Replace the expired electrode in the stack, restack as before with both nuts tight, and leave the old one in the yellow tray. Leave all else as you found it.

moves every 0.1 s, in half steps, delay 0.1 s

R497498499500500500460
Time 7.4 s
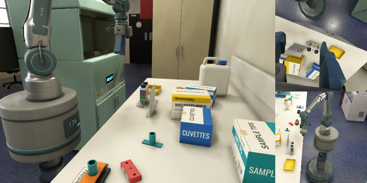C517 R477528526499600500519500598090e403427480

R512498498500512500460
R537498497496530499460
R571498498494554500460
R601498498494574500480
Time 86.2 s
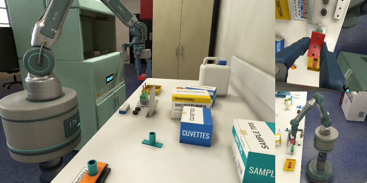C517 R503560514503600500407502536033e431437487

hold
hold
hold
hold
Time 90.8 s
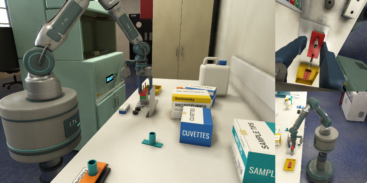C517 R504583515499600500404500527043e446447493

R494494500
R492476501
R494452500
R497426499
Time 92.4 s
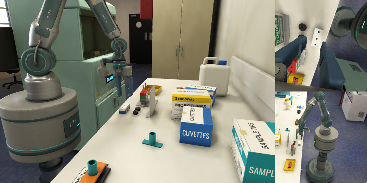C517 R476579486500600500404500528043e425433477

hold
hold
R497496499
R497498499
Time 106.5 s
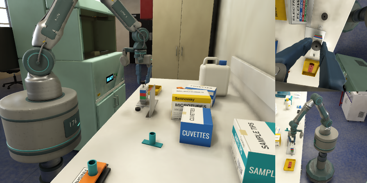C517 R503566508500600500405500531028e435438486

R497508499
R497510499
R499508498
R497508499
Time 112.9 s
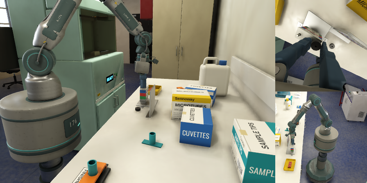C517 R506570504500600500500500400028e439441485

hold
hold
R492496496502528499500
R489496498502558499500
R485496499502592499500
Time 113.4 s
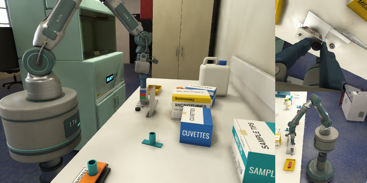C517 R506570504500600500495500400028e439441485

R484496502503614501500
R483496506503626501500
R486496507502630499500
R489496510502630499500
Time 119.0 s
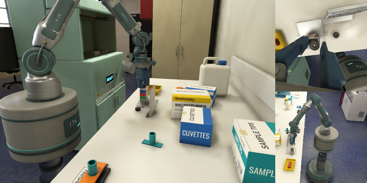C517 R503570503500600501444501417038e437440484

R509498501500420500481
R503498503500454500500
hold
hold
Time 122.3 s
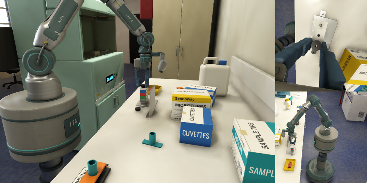C517 R509571506501600501590500457028e441442486

R488496489501582502510
R492496494501546502500
R494496496
R497496497500504500500
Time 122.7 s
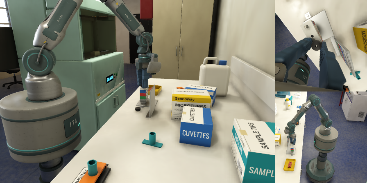C517 R508571504501600500551500414031e440441485

R497498499500496500500
R504498499498474501500
R508498499498444501500
R510498505500412500500
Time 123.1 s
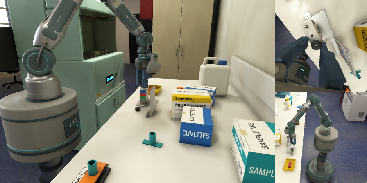C517 R508570504500600500555500417038e440442485

R508498510500388500500
R505498515500376500500
R502496518500372500500
R498496518500372500500
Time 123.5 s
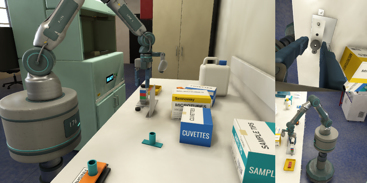C517 R510571506500600500596500472038e442443486

R493496517500374500500
R488498515500374500500
R484498514500372500500
R482498510502372499500
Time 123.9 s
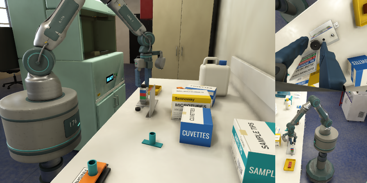C517 R510570510500600499583500556038e442443488

R481496507502374499500
R480496503500374500500
R478496499498372501500
R477498495498372501500
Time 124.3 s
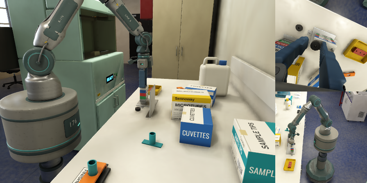C517 R506570512500600500509500600038e440442489

R480498490500374500500
R482498485500374500500
R486496484500372500500
R489498481498372501500
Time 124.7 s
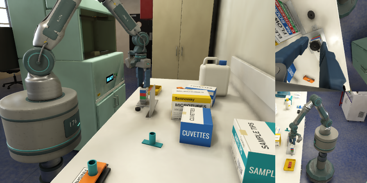C517 R503570510501600500429500571038e437440488

R491498480498374501500
R496498478498374501500
R501496478500372500500
R506496481500372500500
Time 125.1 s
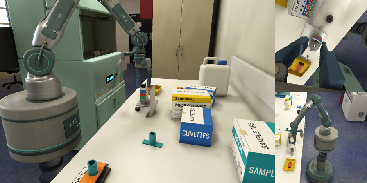C517 R501571507500600500400500491038e437440486

R509496482500374500500
R512498485497374499500
R513498489497376499500
R514498497499394498500
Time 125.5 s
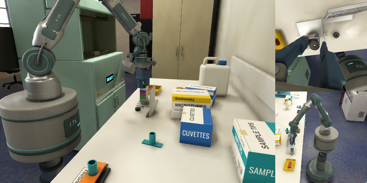C517 R503570503500600500444500417038e438440485

R509498501500420500481
R505498502500454500500
hold
hold
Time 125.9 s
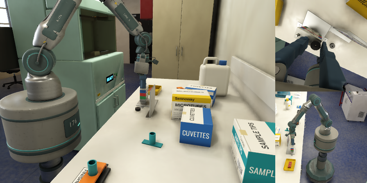C517 R506571503500600500499500400037e439441485

R497496497
hold
hold
hold
R492496496502526499500
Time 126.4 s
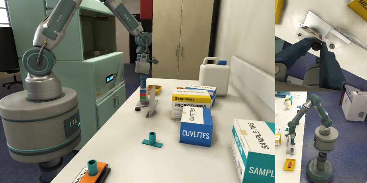C517 R506571504500600500500500400028e439441485

R490496497502552499500
R487496498502584499500
R484496502500604500500
R484496503502616499500
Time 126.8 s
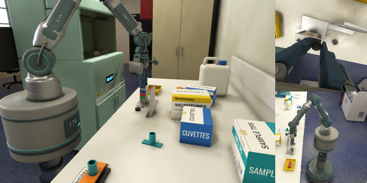C517 R505571504500600500461500408028e438440485

R485496505502618499500
R488496508503618501500
R491496510503618501500
R493496511502618499500
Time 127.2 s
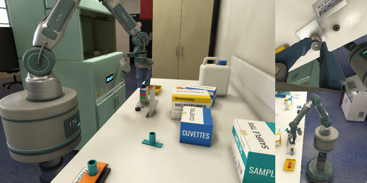C517 R503571506500600500407500464028e437440486

R495496510502618499500
R500496511502618499500
R501496510502618499500
R503496509502618499500
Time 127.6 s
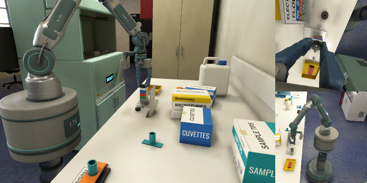C517 R503571509500600500414500550028e438440487

R506496506502618499500
R506496504502608499500
R506496500502596499500
R504496499500578500500
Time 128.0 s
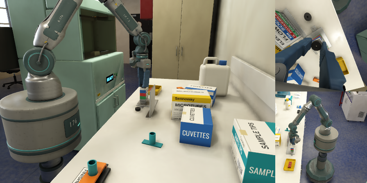C517 R505571511500600500462500593028e439441488

R503496497500564500500
R503496497500554500500
R503496497500554500500
R502496495500554500500
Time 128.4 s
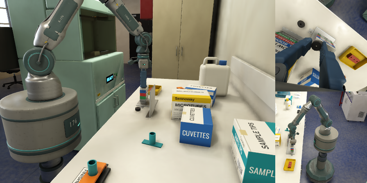C517 R506571511500600500504500600028e440442488

R502496495500554500500
R502496495499552498500
R502496493499554498500
R502496493500554500500
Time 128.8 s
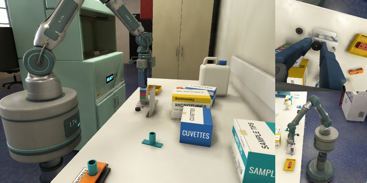C517 R508571511500600500538500592028e440442488

R500496494500550500500
R498496494500534500500
hold
hold
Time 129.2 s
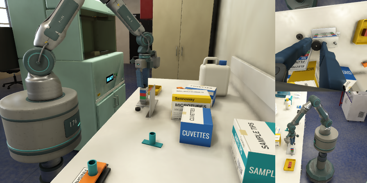C517 R508571510500600500562500579028e441442488

hold
R497498499500500500500
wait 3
R497498499500500500510
R497498499500500500508
hold
hold
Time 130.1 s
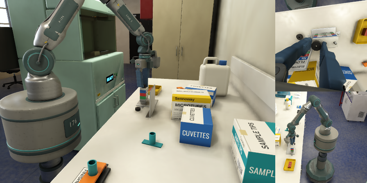C517 R508571510500600500562500579034e441443488

R497496497
R497492499500502500500
R500484500500504500504
R500466500
R492458490500482500500
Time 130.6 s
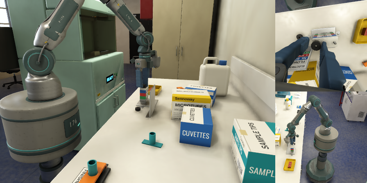C517 R509570511500600500563500578036e441442488

R475460464500438500500
R460474436500396500500
R452490417500376500500
R452514417500374500500
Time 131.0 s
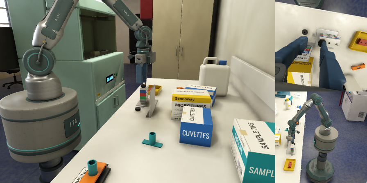C517 R505563505500600500530500595040e434438484

R456540431498374501500
R465564449498372501500
R475584464498372501500
R481590477498382501500
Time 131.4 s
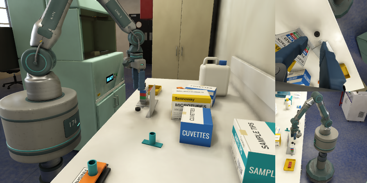C517 R497570491500600501446500584040e433436479

R488578483497404499500
R492554488499434498500
R495524493499466498500
hold
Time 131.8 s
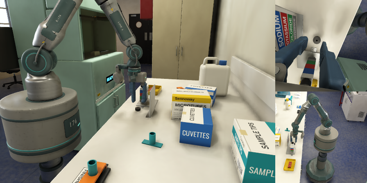C517 R494586487500600500405500532040e442442479

hold
hold
R499514504500528500500
R500530506500550500500
